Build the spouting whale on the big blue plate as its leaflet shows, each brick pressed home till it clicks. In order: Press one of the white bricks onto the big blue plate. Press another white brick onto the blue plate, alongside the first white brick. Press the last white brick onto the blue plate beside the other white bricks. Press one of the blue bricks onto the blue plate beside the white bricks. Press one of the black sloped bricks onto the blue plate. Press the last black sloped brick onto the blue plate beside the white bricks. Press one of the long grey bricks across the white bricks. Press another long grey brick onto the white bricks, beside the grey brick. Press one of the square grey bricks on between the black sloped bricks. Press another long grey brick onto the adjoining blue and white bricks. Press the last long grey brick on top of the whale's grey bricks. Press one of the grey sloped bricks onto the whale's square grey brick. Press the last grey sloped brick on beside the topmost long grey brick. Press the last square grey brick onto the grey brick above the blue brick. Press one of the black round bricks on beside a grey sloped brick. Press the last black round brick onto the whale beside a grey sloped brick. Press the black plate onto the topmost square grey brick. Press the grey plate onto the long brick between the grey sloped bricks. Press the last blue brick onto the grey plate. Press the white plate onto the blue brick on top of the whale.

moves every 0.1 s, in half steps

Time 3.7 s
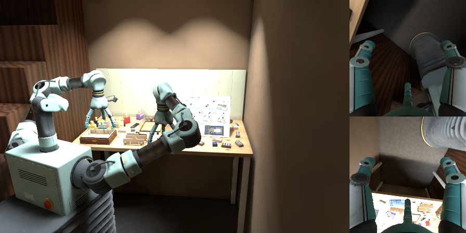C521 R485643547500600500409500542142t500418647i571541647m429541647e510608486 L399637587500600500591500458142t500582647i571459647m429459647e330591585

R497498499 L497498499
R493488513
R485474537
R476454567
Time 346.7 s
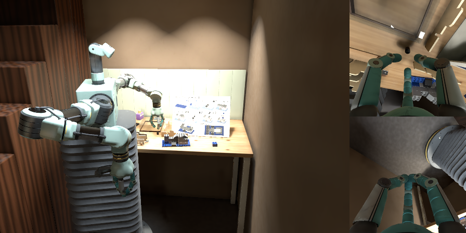C521 R448665472500600500499500600000t500493646i507505646m494505646e382586457 L465690706500600499573500568032t500524646i521488647m479488647e406613740

L497500499
hold
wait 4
L498508501
L499518498
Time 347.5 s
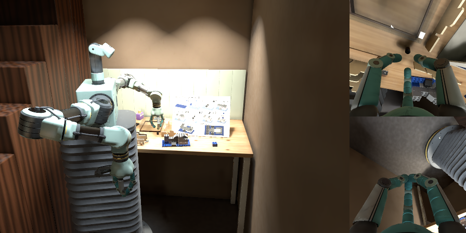C521 R448665472500600500499500600000t500493646i507505646m494505646e382586457 L465691706500600499573500568032t500524646i521489647m479488647e406613740

L499532498501502502500
L499538498e521506496
L499542498e514512497
L500538500e514508497
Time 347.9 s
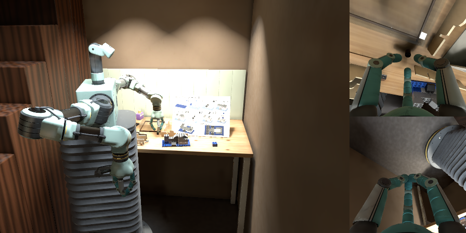C521 R448665472501600500499500600000t500493646i507505646m494505646e382586457 L465697706500600500573500568032t500524646i521489647m479488647e408614740

L497532499e508510498
L498522501e508506498
L498512501e504508498
Le502504499
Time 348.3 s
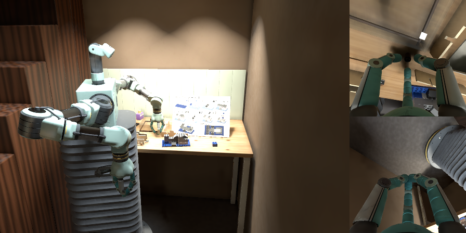C521 R448665472501600500499500600000t500493646i507505646m494505646e382586457 L465701706500600500573500568032t500524646i521489647m479488647e410616739

hold
hold
Rt500504498
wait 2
Lt500492500i493504500m507505500
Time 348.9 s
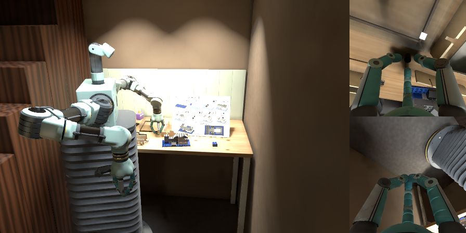C521 R448665472500600500499500600000t500494646i507505646m494505646e382586457 L465702706500600500573500568031t500523646i521489647m480488647e409616739

Lt500488500i489506500m510506500
Lt500493500i494503500m506504500
Lt500496498i494503497m506503497
Li494504496m505503497
